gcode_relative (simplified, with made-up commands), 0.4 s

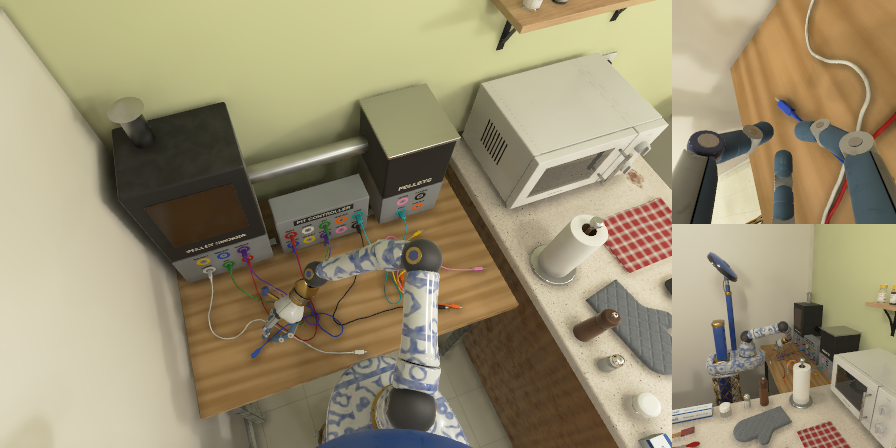R 399 276 66, -29 71 -64, 25 -59 -77, 24, tips 0 -20 146, 18 10 147, -18 10 146. Base. Camera 9 180 1335, 47 -15 -87, -32 -95 -1

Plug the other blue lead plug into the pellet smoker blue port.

G91 G1 X0.9 Y3.7 Z-6.0 A0.0 B0.0 C2.9 S24.2
